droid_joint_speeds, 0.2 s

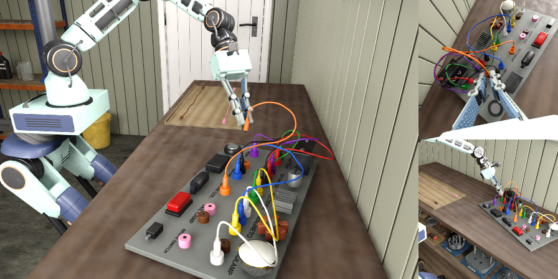R joints -37 49 -66 96 27 36 34, 618 -199 151, 28 -52 -81, -88 -47 0, 10. Torso joints 266. Base. Camera 600 -1015 446, -8 91 -40, 100 9 0

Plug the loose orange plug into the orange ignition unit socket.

[-0.08, 0.34, 0.15, 0.35, 0.13, -0.80, 0.12, 1.00, 0.000, 0.000, 0.000, 0.00]
